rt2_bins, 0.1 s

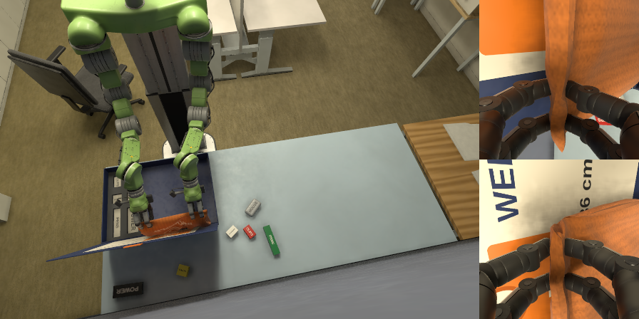R 714 -123 357, 64 1 -76, -76 -1 -64, 3, tips 19 -11 144, 18 9 143, -18 10 144, -18 -10 144. L 710 89 357, 64 1 -77, -77 -1 -64, 4, tips 17 9 144, 18 -11 144, -18 -9 144, -18 9 144. Base. Camera 987 193 1459, -41 10 -91, 18 98 2

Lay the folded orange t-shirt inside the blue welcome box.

0 123 126 125 128 128 128 255 128 128 128 128 128 128 128 128 128 128 128 128 123 127 125 128 129 128 255 128 128 128 128 128 128 128 128 128 128 128 128 128 128 128
